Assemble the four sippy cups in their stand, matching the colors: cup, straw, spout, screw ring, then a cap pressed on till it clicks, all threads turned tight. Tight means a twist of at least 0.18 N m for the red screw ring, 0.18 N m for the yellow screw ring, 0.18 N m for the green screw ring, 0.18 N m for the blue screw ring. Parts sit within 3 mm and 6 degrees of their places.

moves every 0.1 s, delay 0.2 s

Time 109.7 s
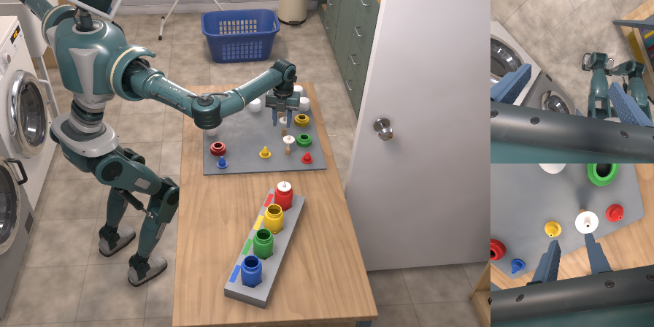C543 R530770593501600500598499478036e470722544 L346740742500600500572500430110e280718735

R501503556
R501505556
R501505557
R500505557
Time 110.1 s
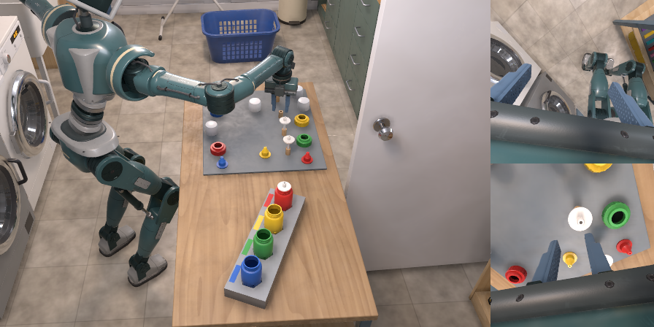C543 R530772617501600500597499478036e479720558 L346740742500600500572500430110e280719735

R500504557
R501504556
R501504556
R500504556
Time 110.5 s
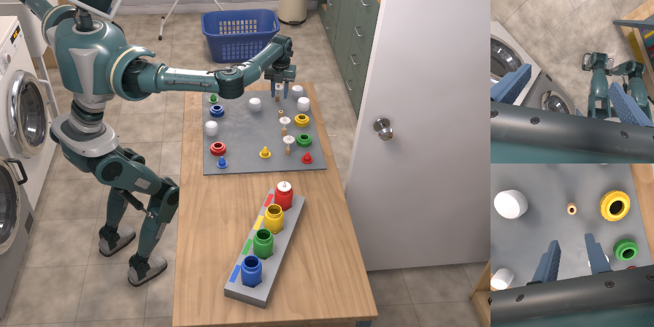C543 R530774642500600500597500478036e486719577 L346740742500600500572500430110e280719735

R500504551
R500504543
R501504530
R501503519
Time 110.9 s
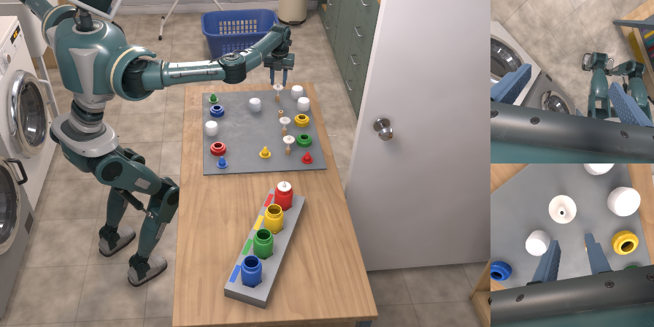C543 R530775664500600500597500478036e488720600 L346740742500600500572500430110e280719735

R500501510
hold
R500500500
hold
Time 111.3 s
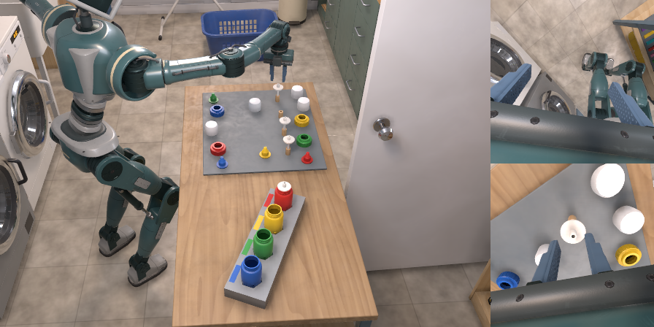C543 R530776671501600500597499478036e487721610 L346740742500600500572500430110e280719735

hold
hold
R502509500500499501500
R503518500500499501483
R502520500
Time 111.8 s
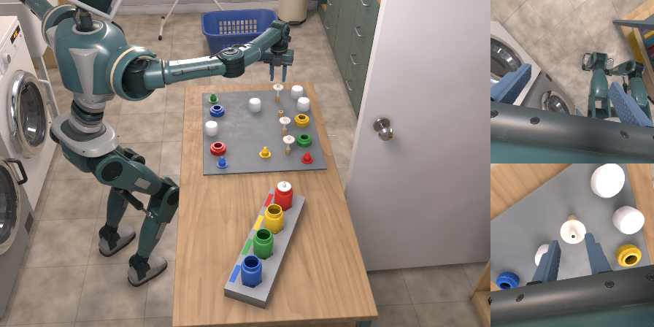C543 R531776671501600500597499478036e487721610 L346740742500600500572500430110e280719735

R501515500500500500480
hold
hold
R500502500500500500497
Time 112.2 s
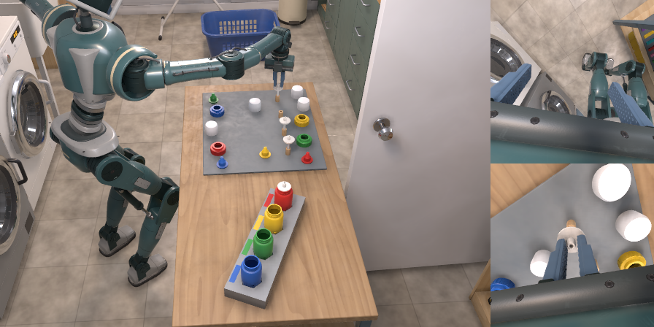C543 R531783671500600500598500478012e486724611 L346740742500600500572500430110e280719735

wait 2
R501492500
R501481500
R501465500500501500500
R500456500
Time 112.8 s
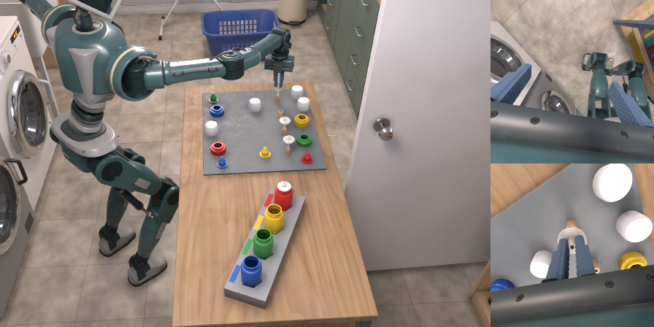C543 R531782671500600500598500478011e486724611 L346740742500600500572500430110e280719735

R500455501
R500461501
R500471500
R500481500
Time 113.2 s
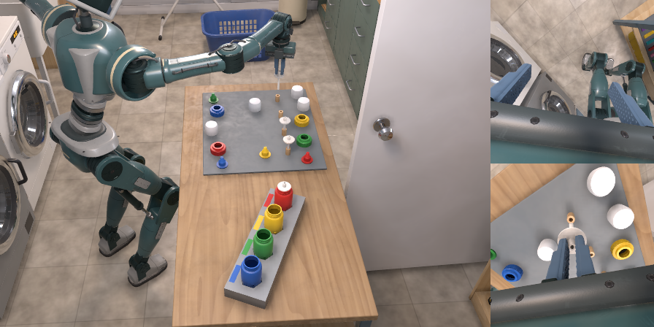C543 R532766671500600500597500478011e486716612 L346740742500600500572500430110e280719735

R500491500
R500498500
hold
hold
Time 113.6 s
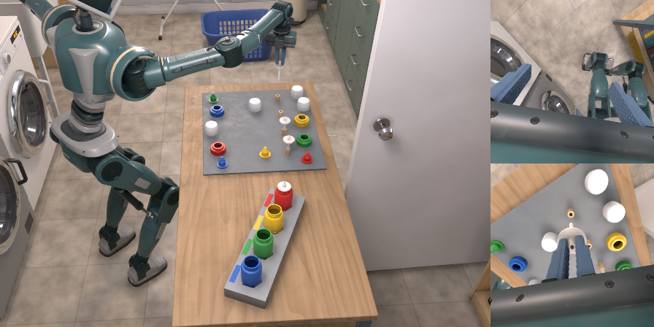C543 R532757671500600500598500478011e485712613 L346740742500600500572500430110e280719735

hold
hold
R500501500
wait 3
B499498498
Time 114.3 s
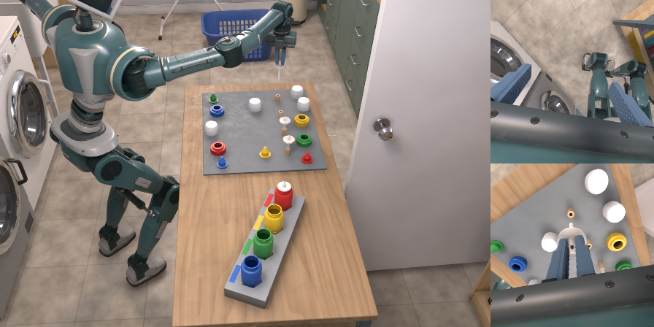C543 R532757671500600500598500478011e485713613 L346740742500600500572500430110e280719735

B495493493
B489486485
B483478477
B479472471
B477469467
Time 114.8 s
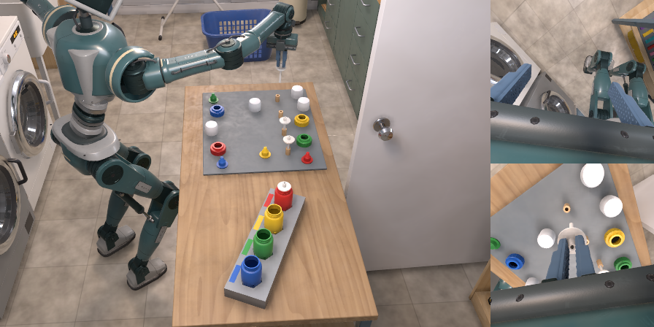C543 R533757665500600500597500476011e485713607 L349740739500600500570500429110e283719733

B476468465
B476468465
B477470468
B480474473
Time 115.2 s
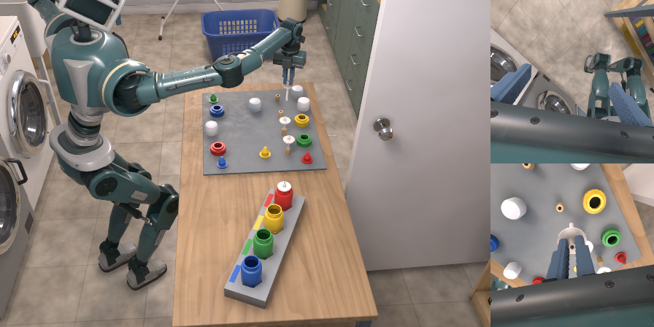C543 R538757633500600500594500467011e485713580 L361740724500600500563500422110e295719725

B485481480
B491488487
hold
hold
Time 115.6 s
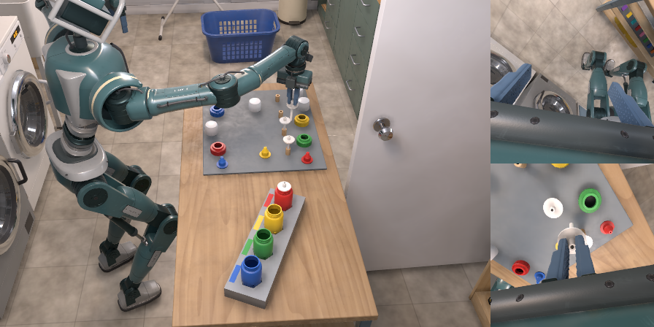C543 R539757604500600501591500459011e483713556 L371740709500600500557500418110e305719716

hold
hold
hold
hold
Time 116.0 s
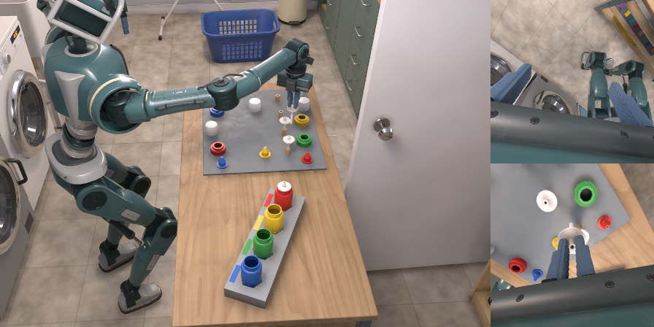C543 R539757602500600500591500459011e482713554 L372740708500600500556500417110e306719715

hold
R498498491
R495496481
R493494468
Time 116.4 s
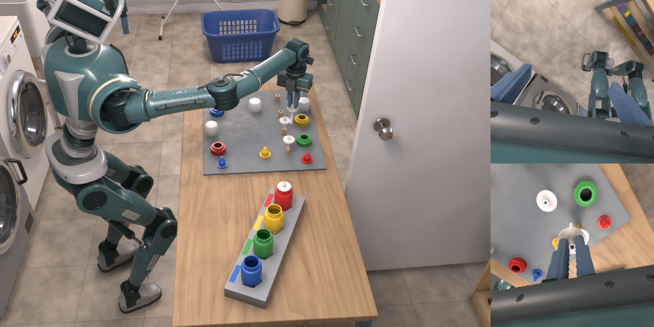C543 R539757601500600500591500459011e482713554 L372740708500600500556500417110e306719715

R491493459
R489492452
R487492448
R487492446
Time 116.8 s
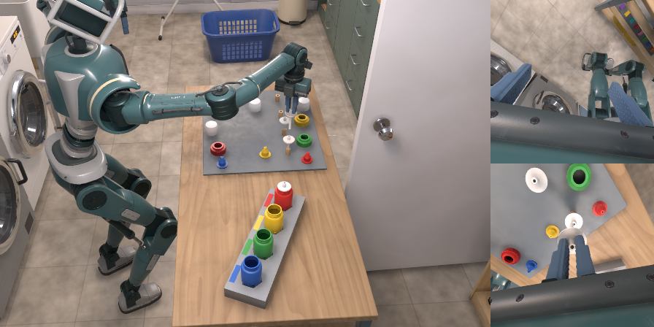C543 R537755589500600500591500459011e481712539 L372740708500600500556500417110e306719715

R488492446
R488492446
R487492446
R487492446
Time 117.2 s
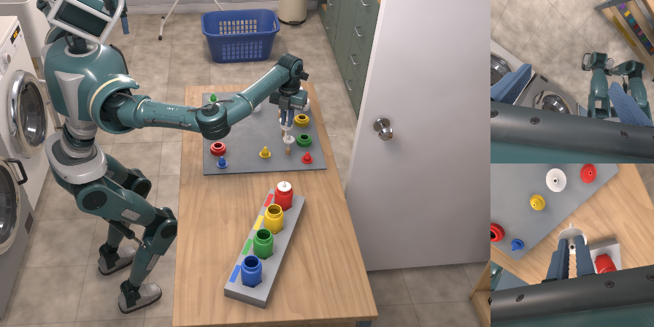C543 R531752567500600500591500459011e475713519 L372740708500600500556500417110e306719715

R487492446
R487494446
R487496446
R487498446
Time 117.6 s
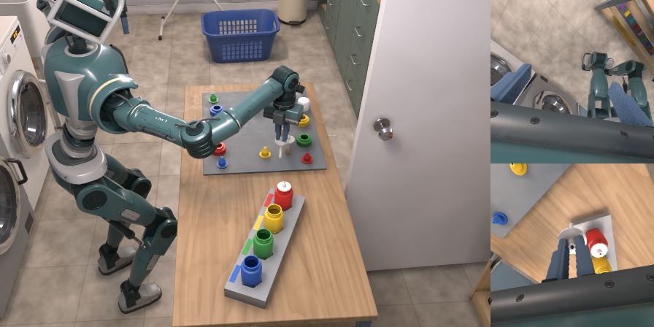C543 R526749544500600501591500459011e466716503 L372740708500600500556500417110e306719715

R487499446
R487500445
R487500445499501501500
R487501446
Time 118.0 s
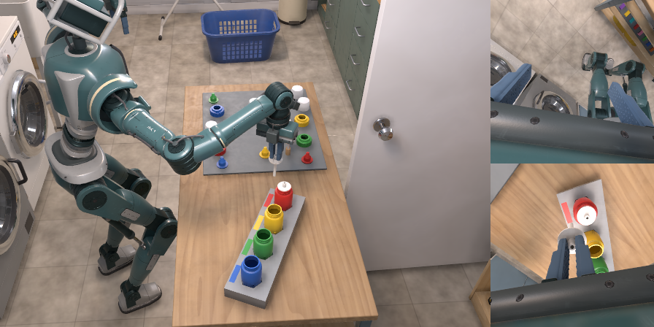C543 R520748521500600501591500459011e456720492 L372740708500600500556500417110e306719715

R488502446
R487503445
R487504445
R487504446
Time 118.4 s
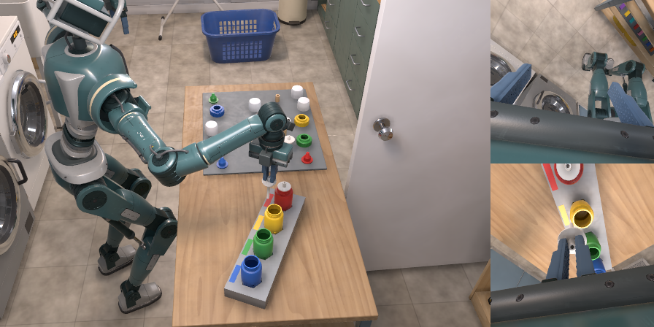C543 R515748498500600500591500458011e447723485 L372740708500600500556500417110e306719715

R487504446
R487503446e494506498
R487503448500500501500e498503499
R489505454
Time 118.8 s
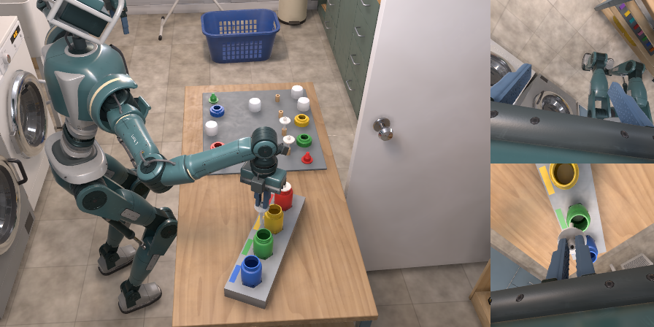C543 R509750475500600500591500458011e440725481 L372740708500600500556500417110e306719715

R491507462
R494506474
R497505484
R499503493
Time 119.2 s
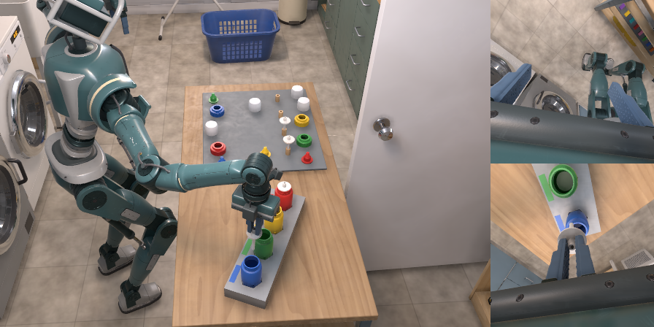C543 R504753455500600501591501458011e440725481 L372740708500600500556500417110e306719715

hold
hold
hold
hold
hold
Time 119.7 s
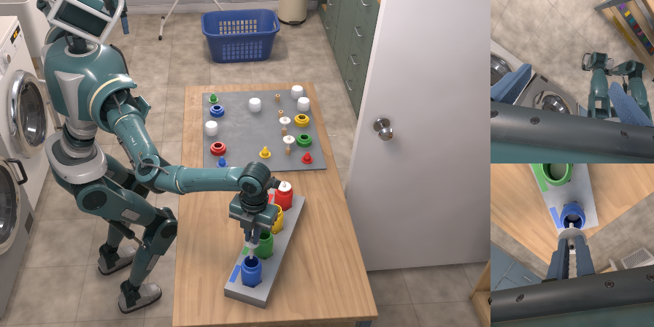C543 R503754450500600500591500458011e440725481 L372740708500600500556500417110e306719715

R501499500
hold
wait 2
R499504499500500499500
R499509498501500498500
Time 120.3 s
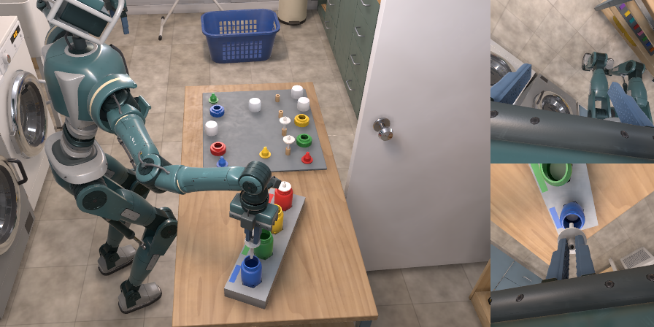C543 R504754451500600500591500458011e440725481 L372740708500600500556500417110e306719715

R499515498
R499519499
R499525500
R500529500e492510498
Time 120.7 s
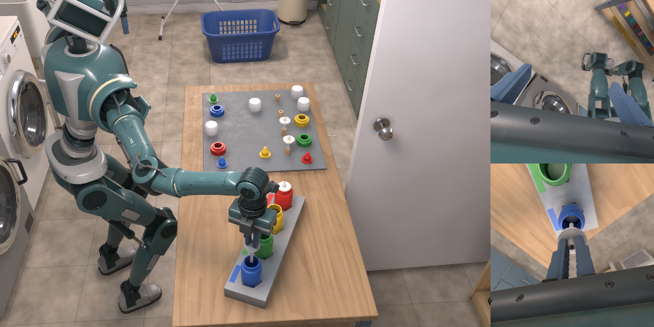C543 R503758450502600501591499458011e438726480 L372740708500600500556500417110e306719715

R500529500500499500500e493508498
R500525500e495505498
R499518500
R500512500
